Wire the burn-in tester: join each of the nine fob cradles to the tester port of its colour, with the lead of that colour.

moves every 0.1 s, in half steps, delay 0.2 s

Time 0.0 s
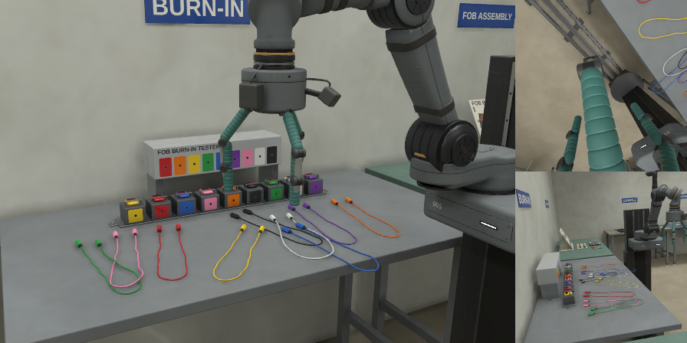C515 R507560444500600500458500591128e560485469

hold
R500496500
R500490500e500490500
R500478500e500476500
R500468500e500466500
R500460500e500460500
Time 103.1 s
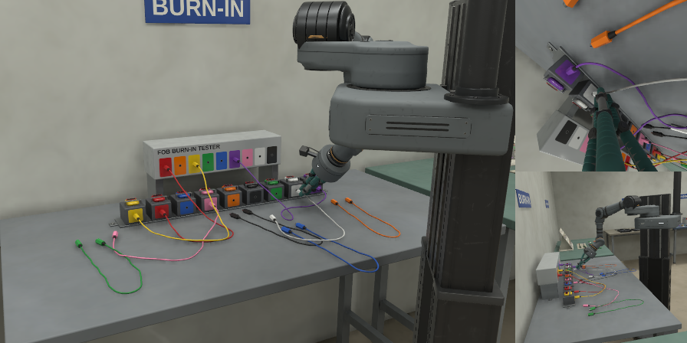C515 R541620632462570560537571440008e564511577

R488498524506498499500
R486496525
R488496522
R492498514504498501500
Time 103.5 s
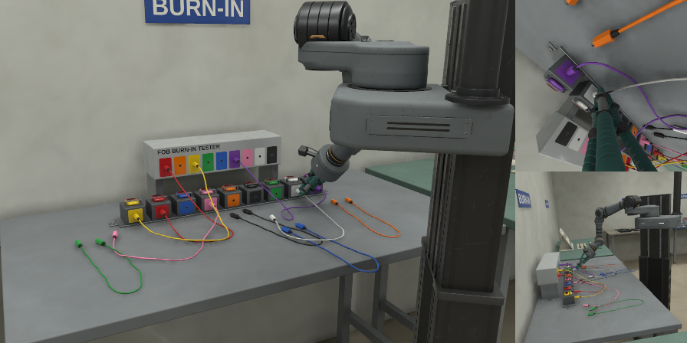C515 R541620634462571559538570440008e563511578

R498498500502500502500
hold
R498500498500500502500
hold
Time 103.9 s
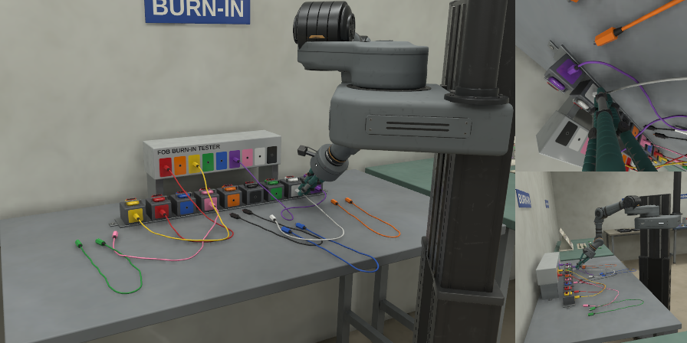C515 R541620634462571560538571441008e563510578

hold
hold
hold
hold
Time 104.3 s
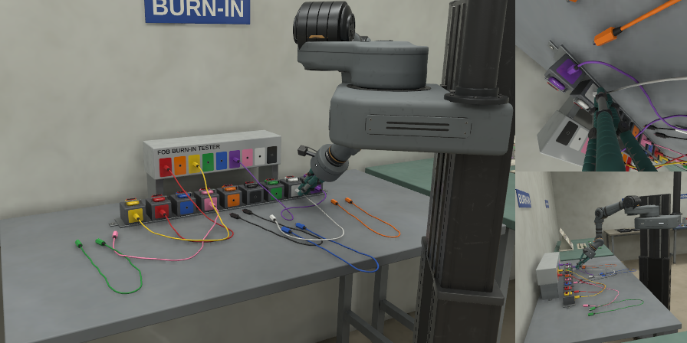C515 R541620634462570560537571441008e563511578

hold
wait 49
R500498500500500500520e497498494
R502498498e499502492
R502496498
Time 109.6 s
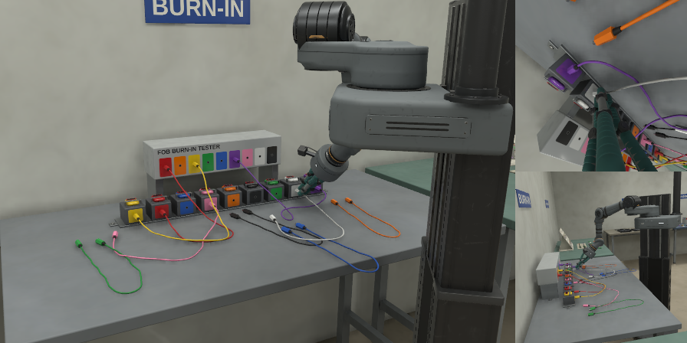C515 R540620634462570560537571441008e563511578

R505494495
R510484486
R516472473
R522454454500504500500
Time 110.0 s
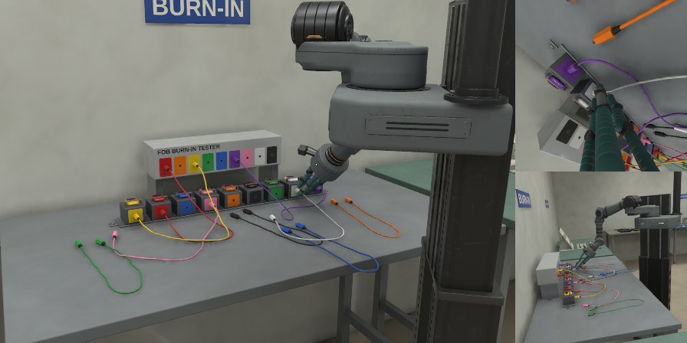C515 R541619633462570560537571441028e563510577

R525446435500508500500
R515454420500510500500
R497468413500512500500
R474482409500514500500
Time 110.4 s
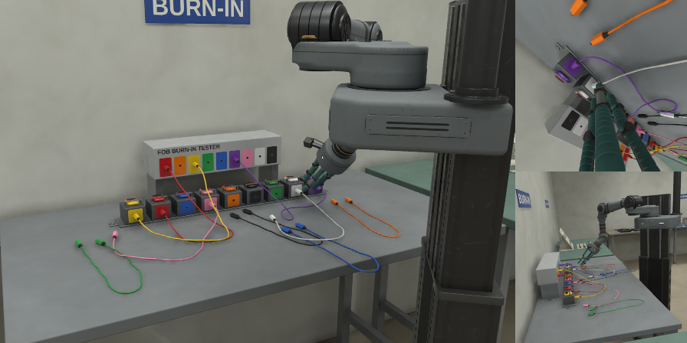C515 R545610624464570562535571439028e567500572

R456494408500516500500
R444502410500518502500
R440508413500518500500
R441512415500516500500
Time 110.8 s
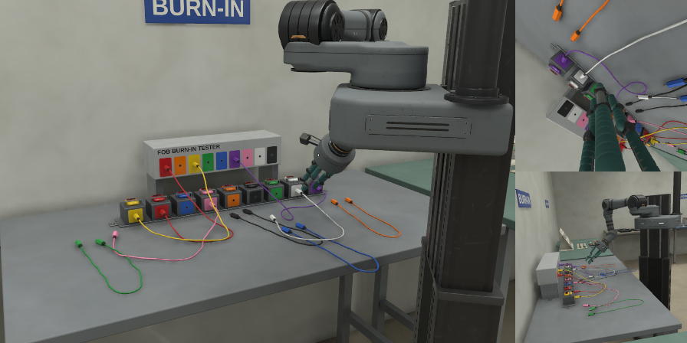C515 R542605607470570565530571437028e565495562

R443520418500516500500
R452538433500512500500
R464552453500508500500
R478552479500506500500
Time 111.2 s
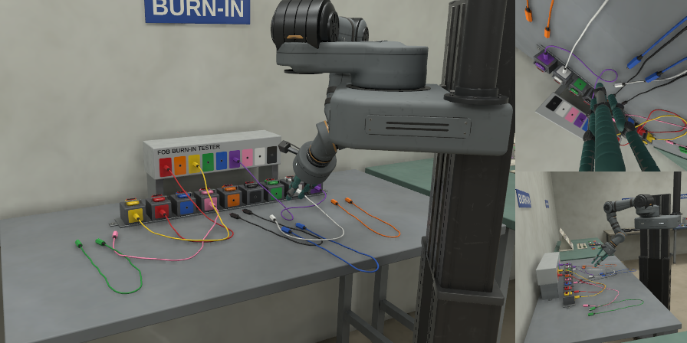C515 R530607589478570568521572434028e552502556

R489544498
R496526503
hold
hold
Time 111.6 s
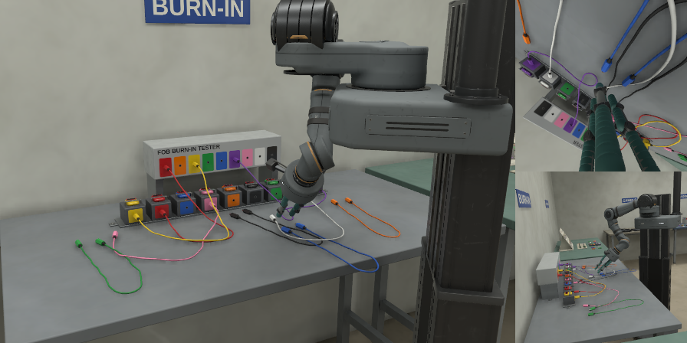C515 R523618581482569570517572433028e543514553

hold
R490500514500500500492
R483502529500498500500
R475504541
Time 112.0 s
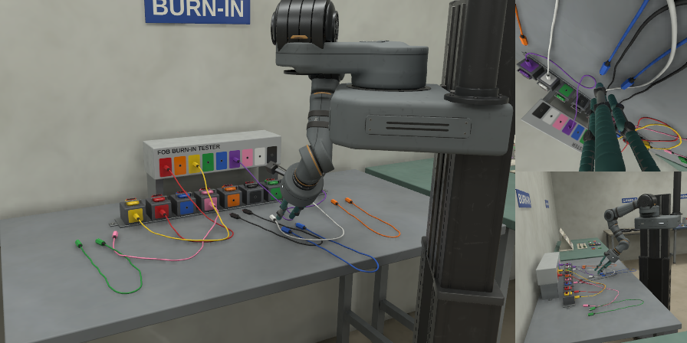C515 R523619581482569570517572433028e543514553

R472502547500498500500
R470504550500498500500
R474508549
R479514542500498500500
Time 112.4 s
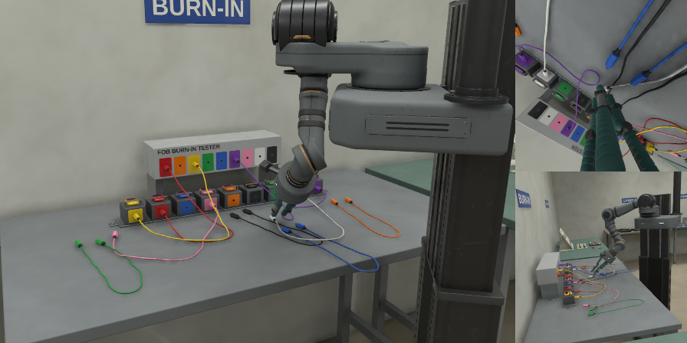C515 R518620589481569570518572433020e535513555

R486518535
R493518519
R497514507
R500512500
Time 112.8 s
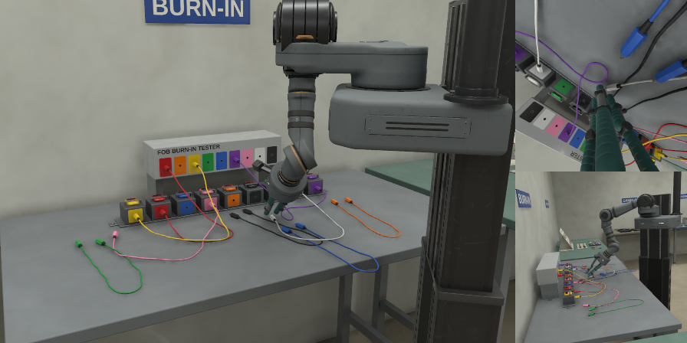C515 R513623598480569569519572433020e528514558

R500510500500500500504
hold
R501504496
R504504485
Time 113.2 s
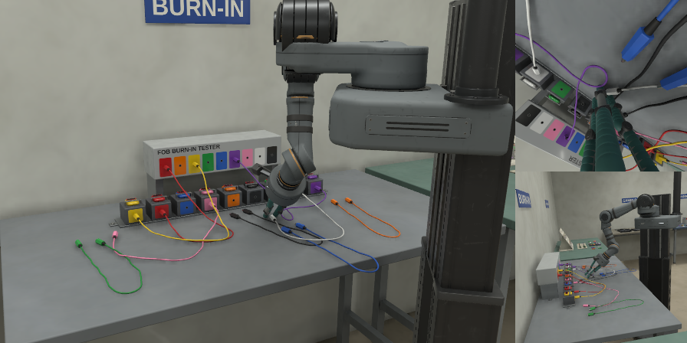C515 R513625599480569569519572433020e528516558

R509504470
R511504460
R511504458
R511506460496500499500
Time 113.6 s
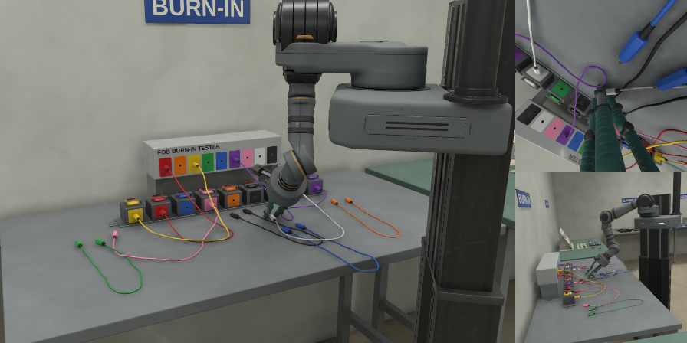C515 R514625597480568570519573434024e529517557

R510506462
R507504472
R503504483
hold
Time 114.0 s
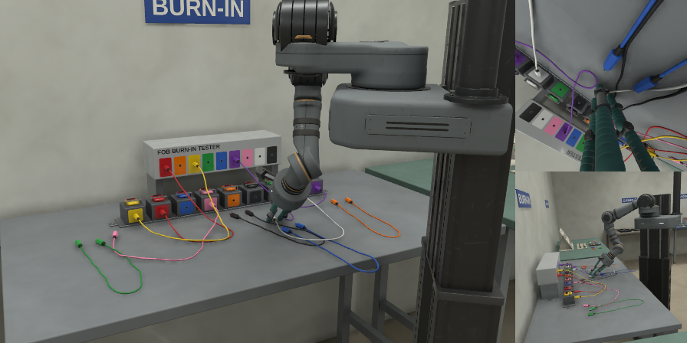C515 R516625591480568570519573435024e533518555

hold
R498508498498500500495
R496510503498502500476
R497512505
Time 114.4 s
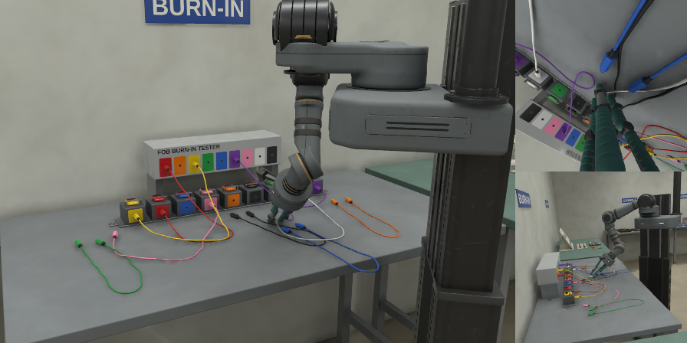C515 R516625589480569570519573434024e533518554

R492512503
hold
hold
hold
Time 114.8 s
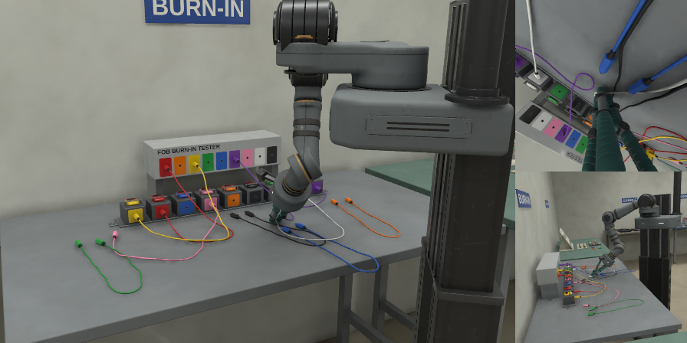C515 R516626590481569570519572434010e532518554

hold
hold
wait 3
R498496500
R498486500
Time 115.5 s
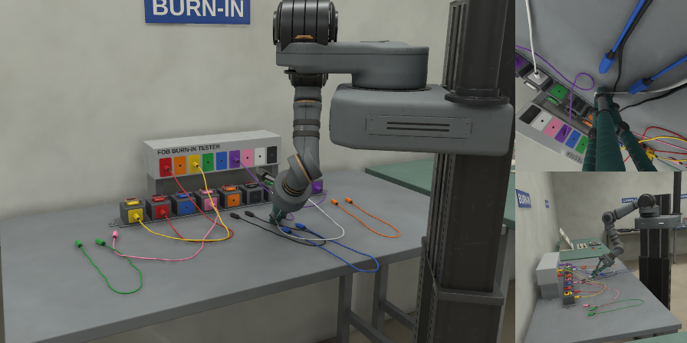C515 R516626590481569570519572434009e532519554

R500478502
R500478500
R500486500
hold
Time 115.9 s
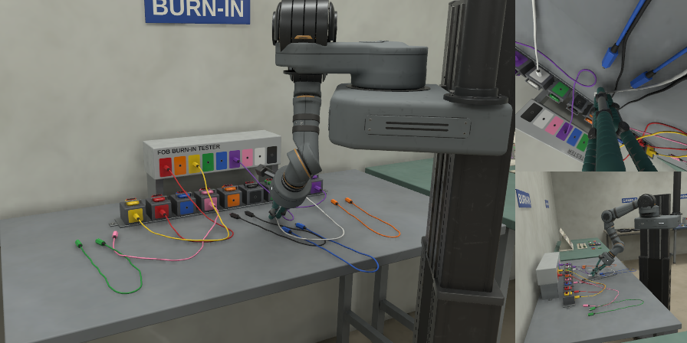C515 R516623590481569569519572433009e532516555

hold
hold
hold
hold
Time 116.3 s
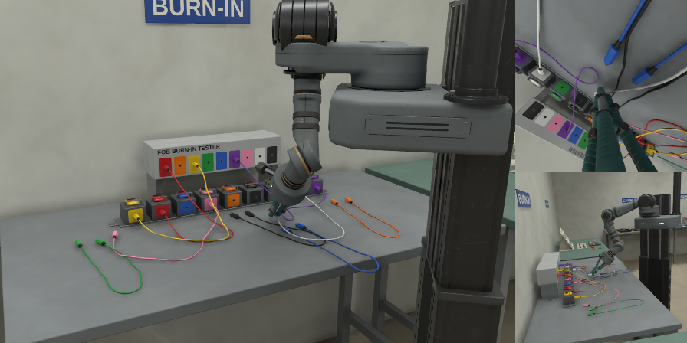C515 R516621590481569569519572433009e532514555

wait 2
R504478501
R507452505
R511424516500496500500
R515410530500492500500
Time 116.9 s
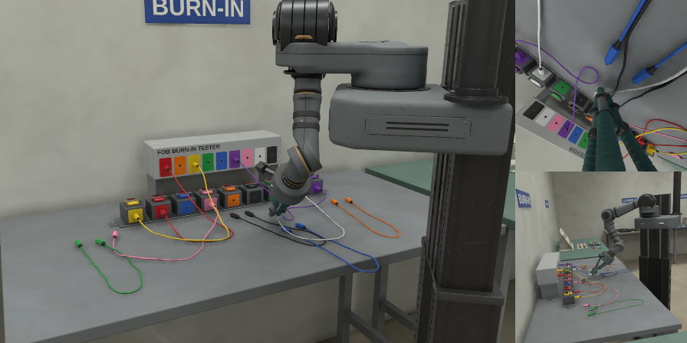C515 R516620590481569569518572433009e532513555

R515414554500488500500
R514428579500488500500
R510438596500486500500
R507446600500486500500
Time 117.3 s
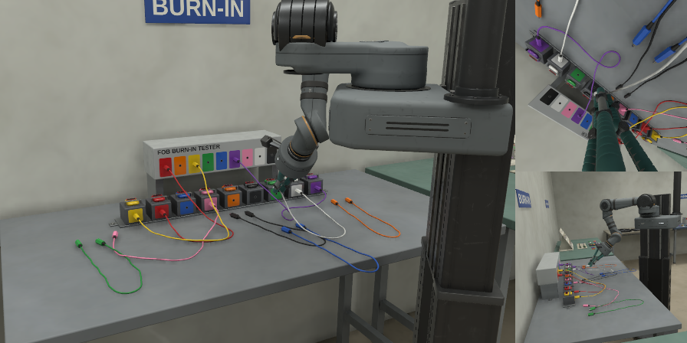C515 R519602596478570568522572434009e538494559

R499460602500488502500
R487474604502488502500
R473494602502490500500
R461512594500494500500
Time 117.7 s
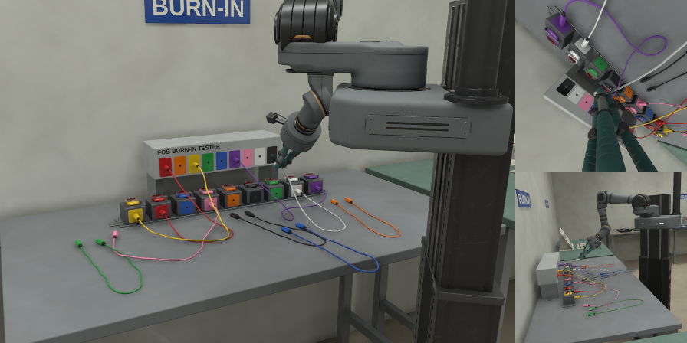C515 R520591617471570565528571436009e540481565

R464518573
R474512549502500500500
R486506523
hold
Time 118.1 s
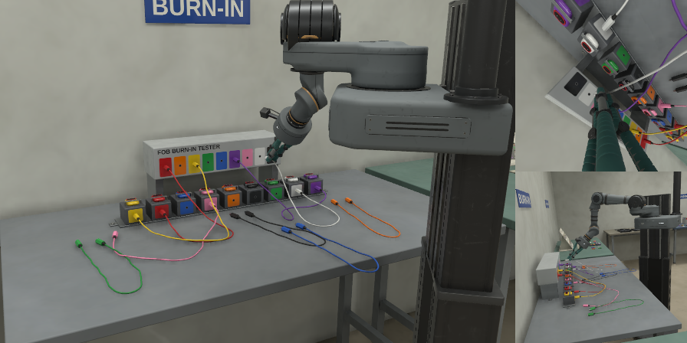C515 R514592637468570564531571437009e535484573

hold
hold
hold
hold
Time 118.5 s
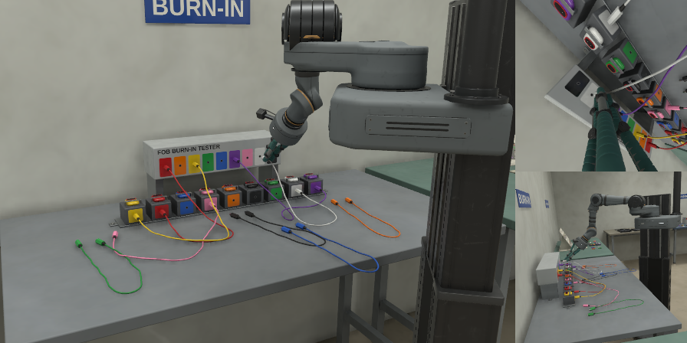C515 R512593640468570564531572438009e534486574

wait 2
R497500507
R494500511
R493500515
R493500515
R492500514
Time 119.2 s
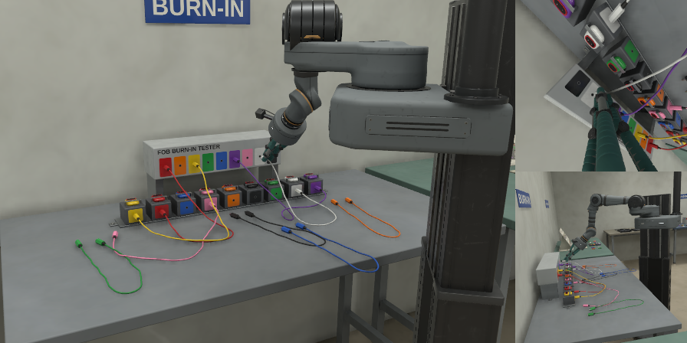C515 R511593641468570564531572438009e533486575

R492500514502500500500
R491498518
R488498524504498499500
R485496529
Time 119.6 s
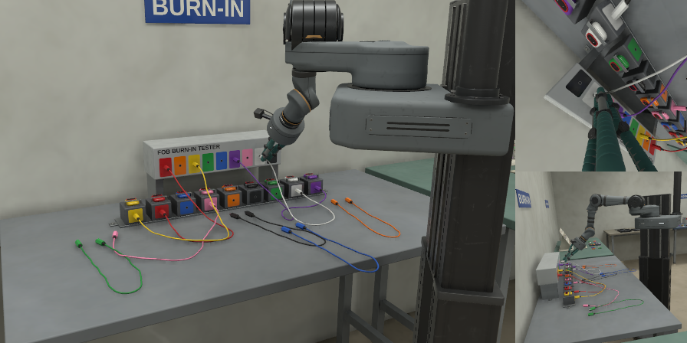C515 R511593643468570564531571437009e532487575

R483496531506498501500
R483494531
hold
R492496514504498501500
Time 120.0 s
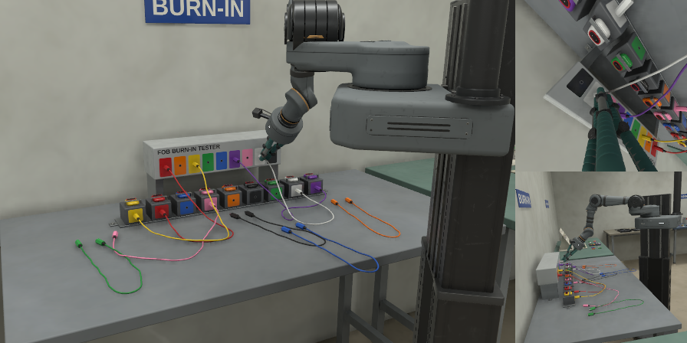C515 R510593645469570564532571437009e531487576

R498498502502500502500
R500500500
hold
R500500500
